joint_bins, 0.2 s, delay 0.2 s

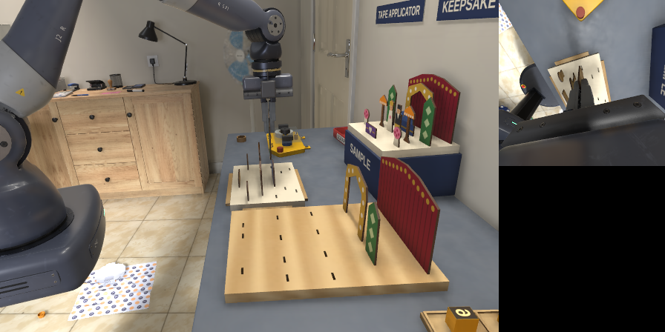R joints -16 44 68 -1 68 -57, 570 140 120, -1 -2 -100, 96 -29 0, 2. Torso joints 462. Base. Camera 312 -594 336, 25 89 -37, 95 -29 -7

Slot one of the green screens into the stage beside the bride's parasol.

128 129 129 128 127 128 0 128 128 128 128
